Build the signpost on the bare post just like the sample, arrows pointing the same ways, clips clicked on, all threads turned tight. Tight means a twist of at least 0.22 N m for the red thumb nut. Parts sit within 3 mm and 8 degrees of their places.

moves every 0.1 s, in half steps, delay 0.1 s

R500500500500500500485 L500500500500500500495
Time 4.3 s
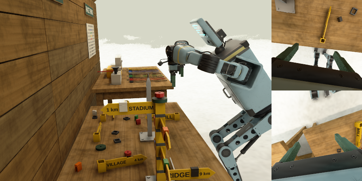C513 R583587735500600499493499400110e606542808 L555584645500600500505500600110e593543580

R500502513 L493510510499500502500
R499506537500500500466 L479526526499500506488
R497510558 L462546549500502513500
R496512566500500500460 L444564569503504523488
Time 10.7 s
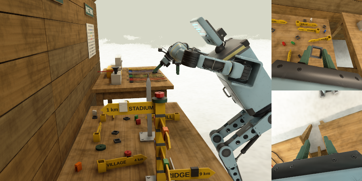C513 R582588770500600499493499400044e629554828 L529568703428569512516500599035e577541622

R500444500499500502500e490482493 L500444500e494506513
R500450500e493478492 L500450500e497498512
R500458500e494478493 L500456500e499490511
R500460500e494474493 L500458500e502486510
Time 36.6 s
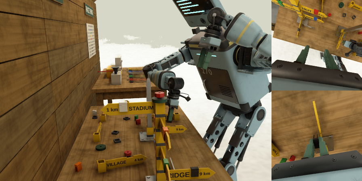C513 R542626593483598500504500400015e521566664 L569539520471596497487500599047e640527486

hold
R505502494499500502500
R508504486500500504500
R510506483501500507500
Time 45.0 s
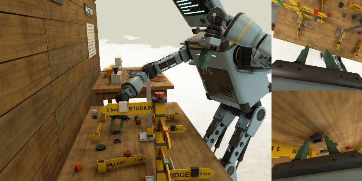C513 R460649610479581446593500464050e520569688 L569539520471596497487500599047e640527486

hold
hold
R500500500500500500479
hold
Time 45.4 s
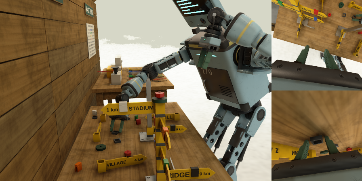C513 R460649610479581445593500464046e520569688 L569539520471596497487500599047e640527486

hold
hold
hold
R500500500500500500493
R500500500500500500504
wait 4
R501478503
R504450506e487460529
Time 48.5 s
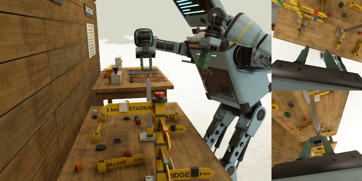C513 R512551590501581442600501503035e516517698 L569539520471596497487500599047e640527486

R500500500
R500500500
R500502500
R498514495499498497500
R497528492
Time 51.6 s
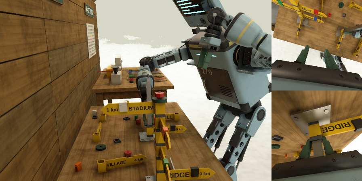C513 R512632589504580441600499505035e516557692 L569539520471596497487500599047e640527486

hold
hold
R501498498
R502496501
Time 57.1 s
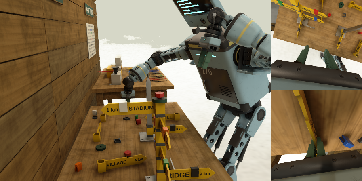C513 R476645741492595530403500475005e541551744 L569539520471596497487500599047e640527486

R503428469504480502500
R507418442507460503500
R510414416509448504500
R512416402509446504500
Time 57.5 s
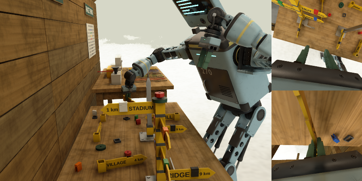C513 R477629730483594531412500452005e545544749 L569539520471596497487500599047e639527486

R513416394506444505500
R513420394506444505500
R514418392505444504500
R515418390502444505500e488484492
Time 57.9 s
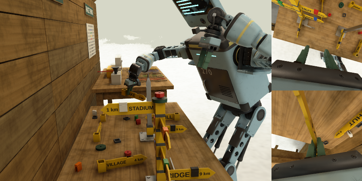C513 R479611706467591525440500420005e546541749 L569539520471596497487500599047e639527486

R515418390502442505500
R514418392503442503500
R519418392501440503500
R519416392501440503500
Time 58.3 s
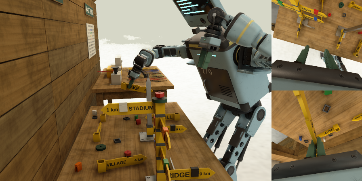C513 R483593683457590509479500402005e541539746 L569539520471596497487500599047e640527486

R520416390499438502500
R521418391500436500500
R524416390500432500500e460478457
R526418391501432498500
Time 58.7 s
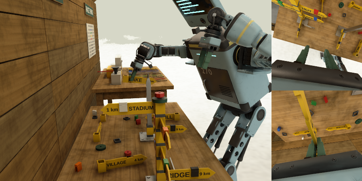C513 R487577662457590490521500402005e536537741 L569539520471596497487500599047e640527486

R529420390502430496500
R531424389502426496500
R535428386503424497500
R537434385504422495500e453470406
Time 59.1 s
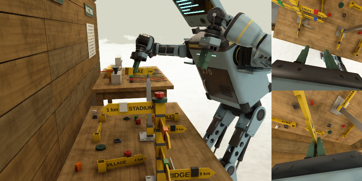C513 R494559635472591470573500432005e523531723 L569539520471596496487500599047e640527486

R542444380507420494500e455468391
R544458380511420496500e461474383
R545476382510428498500e470482378
R544488390509440500500e481484379
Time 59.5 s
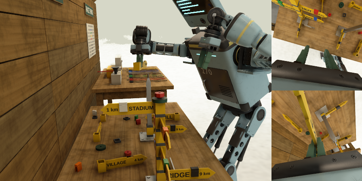C513 R503549609495594466598499483005e514526698 L569539520471596496487500599047e639527486

R535498415506458501500e491490405
R522502442504478500500e498494442
R510504474500492500500
hold
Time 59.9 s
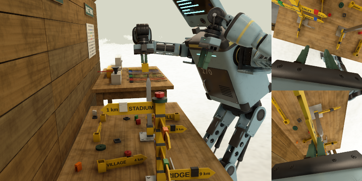C513 R508549595501595469600500504005e513524684 L569539520471596497487500599047e640527486

hold
R499498502500500500500
R500498500
hold
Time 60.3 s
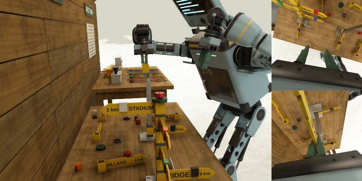C513 R508549595502595469600500504005e513524684 L569539520471596497487500599047e640527486

R508502506504500500500
R516504514506500501500
R517508515506500501500
R512514512504500500500
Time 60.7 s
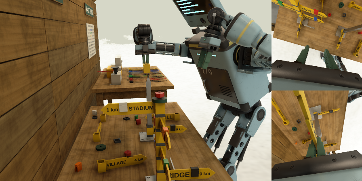C513 R511550597501596472600500504005e513524684 L569539520471596497487500599047e640527486

R506532505
R502548501
R500556500
R500558500
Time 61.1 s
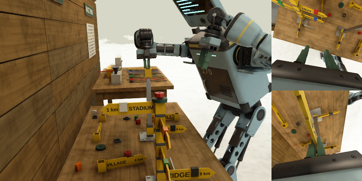C513 R511558598502596473600499504005e513527685 L569539520471596497487500599047e640527486

R500564500
R500572500e499532511
R498590499e500538509
R499606497e502548505
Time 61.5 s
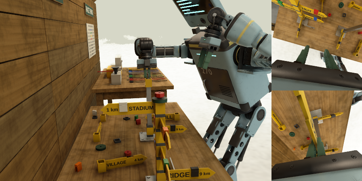C513 R512575598501596473600500504005e513536688 L569539520471596496487500599047e640527486

R497616497e505556504
R497614497e505556503
R497616497e507554499
R497614497e510552498
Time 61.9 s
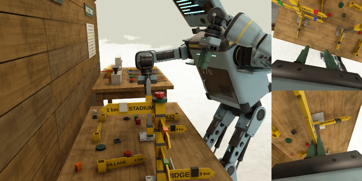C513 R512597598502596473600500505005e513546689 L569539520471596496487500599047e640527486

R498604495
R498592495
R498568495
R498550495
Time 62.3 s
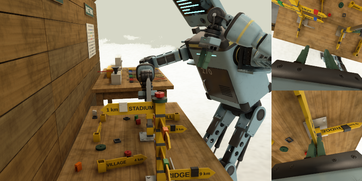C513 R512620598501596473600500505005e516558689 L569539520471596496487500599047e640527486

R496536494
R496530494
R496518494
R496508494
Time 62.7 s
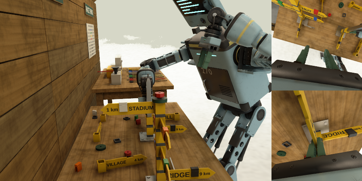C513 R512627599501596473600500505005e517561688 L569539520471596496487500599047e640527486

hold
hold
R496500494500502500519
hold
hold
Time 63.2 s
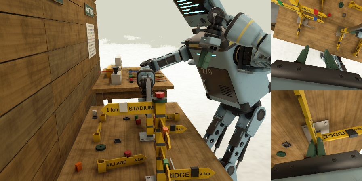C513 R511627598501596473600500504019e517562688 L569539520471596497487500599047e640527486

R500498500
R500486504
R499466511
R495446524500504500500e492468527
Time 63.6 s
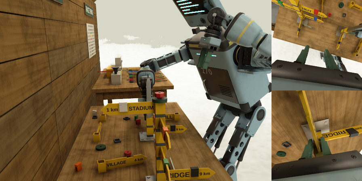C513 R511627598501596473600500504024e517561688 L569539520471596497487500599047e640527486

R492436536500512500500e492462541
R481442560498526499500e499468564
R465456592498540499500e511474591
R450472614497550501503e524478610
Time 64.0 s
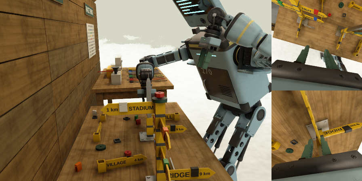C513 R508613609497596472599500490024e517553703 L569539520471596497487500599047e640527486

R447488621496554500500e534482608
R449500622496556500505e541486602
R447506621497558501500e545486593
R448512623499560502503e548486583
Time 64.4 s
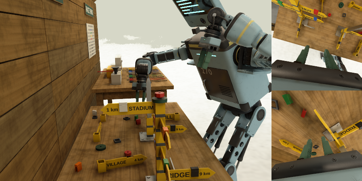C513 R497611635485595473587500451030e526550726 L569539520471596497487500599047e640527486

R449516622499562502500e548484573
R448520623500562500504
R448522623500562500500
R449526626500564500503
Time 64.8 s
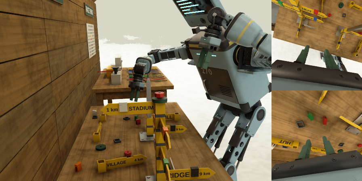C513 R486614662474595482556500417037e536547740 L569539520471596497487500599047e640527486

R450526622499564502500
R450528624500562500503
R449528620500558500500
R449528622502556501500
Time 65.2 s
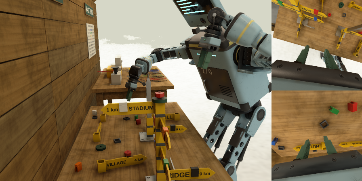C513 R476620689469595496512499401043e543545746 L569539520471596497487500599047e640527486

R449528620500554500500
R447528621501550498500e498498499
R445526620501544498500
R445524615500538500500
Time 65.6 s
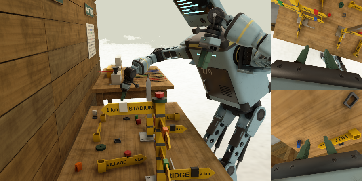C513 R465626715470595508473500404043e542545746 L569539520471596497487500599047e640527486

R449524611500532500500
R456520590500522500500
R468514565500512500500
R481508537500506500500
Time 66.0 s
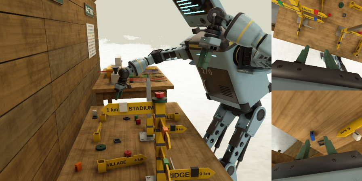C513 R455630738473595514454500411043e539549743 L569539520471596497487500599047e640527486

hold
hold
hold
R500500500
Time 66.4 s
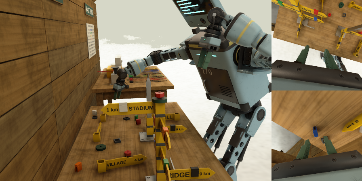C513 R453631741473595515452500412043e539550742 L569539520471596497487500599047e640527486

R499512502500500500493
R496532505
R492548507500502500490
R490556507
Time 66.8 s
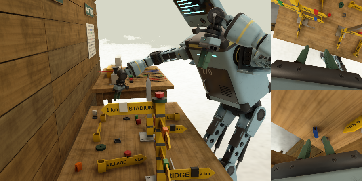C513 R453635742473595515452500412030e537553739 L569539520471596497487500599047e640527486

R493552506
R494544504
R496528505
R497514501
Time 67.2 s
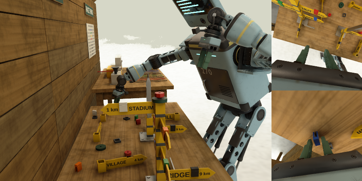C513 R451646743473595515451500413029e534559734 L569539520471596497487500599047e640527486

hold
hold
R500500500500500500471
hold
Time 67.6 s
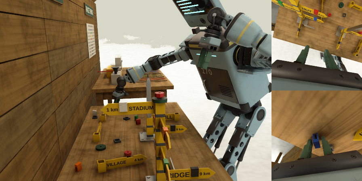C513 R451647743473595515451500413029e534559733 L569539520471596497487500599047e640527486

hold
hold
hold
hold
R502478501e501480512
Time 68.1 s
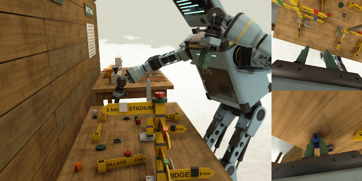C513 R451647743473595515451500413015e534559733 L569539520471596497487500599047e640527486

R504454495500498500500
R513434477502486501500
R524430454502470501500
R534440425501456503500
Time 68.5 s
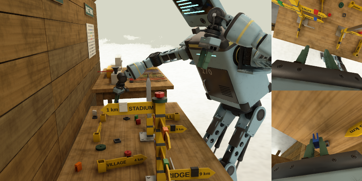C513 R453634738471595513461501408015e539550742 L569539520471596497487500599047e640527486

R544456399500448504500
R550472386500444504500
R552480383500442504500
R551486380500440504500
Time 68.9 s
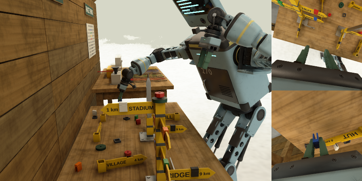C513 R462628718465594502495501400015e544546747 L569539520471596497487500599047e640527486

R551488378498438504500
R553488379497438505500
R552488381497436505500e492498494
R554488382496434505500e483500485
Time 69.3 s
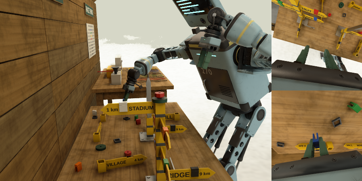C513 R475625688465592483546501411015e544545748 L569539520471596497487500599047e640527486

R555486380496434505500
R556484383497434503500
R557482381497434503500
R555480385495436502500
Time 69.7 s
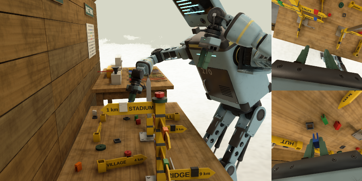C513 R485622666474591467579501439015e541547744 L569539520471596497487500599047e640527486

R557478385495438502500
R559476386495442502500e458514448
R556474387495446502500e455512440
R554476393497456501500e456514433
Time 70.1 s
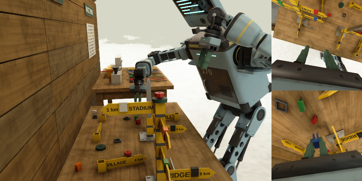C513 R497617640490589456598501480015e533550735 L569539520471596496487500599047e640527486

R549478404498466499500e460512433
R538482427498476499500
R524488452498486499500
R511494476
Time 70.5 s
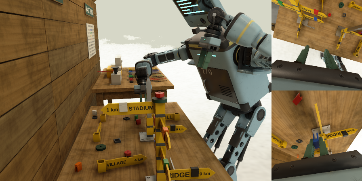C513 R506613621502589454600500504015e524553720 L569539520471596497487500599047e640527486

hold
hold
hold
hold
R507504499497500501500
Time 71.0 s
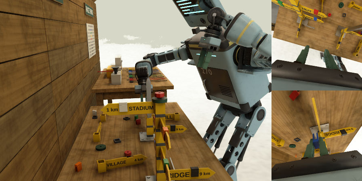C513 R507612620502588453600500504015e523553720 L569539520471596497487500599047e640527486

R514506498496500500500
R519508498496502500500
R519508498496502500500
R512512499
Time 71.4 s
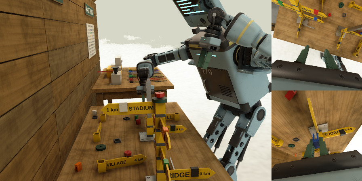C513 R510614619501587451600501503015e524554721 L569539520471596497487500599047e640527486

R503516499
R500524500
R500530500
R500530500
